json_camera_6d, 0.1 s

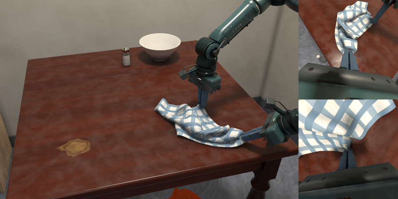R 188 12 1105, 1 84 54, -59 -43 68, 3. L 298 113 950, -62 35 71, 53 -48 70, 2. Camera 664, -1 -83 -56
{"right": {"position": [0.188, 0.012, 1.105], "rotation": [-0.806, 0.328, -0.493, -0.592, -0.433, 0.680], "gripper": 0.003}, "left": {"position": [0.298, 0.113, 0.950], "rotation": [-0.582, -0.806, -0.110, 0.530, -0.479, 0.700], "gripper": 0.002}}

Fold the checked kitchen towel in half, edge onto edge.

{"right": {"position": [0.187, -0.018, 1.095], "rotation": [-0.779, 0.348, -0.522, -0.627, -0.417, 0.658], "gripper": 0.004}, "left": {"position": [0.299, 0.089, 0.930], "rotation": [-0.588, -0.801, -0.114, 0.530, -0.489, 0.693], "gripper": 0.004}}
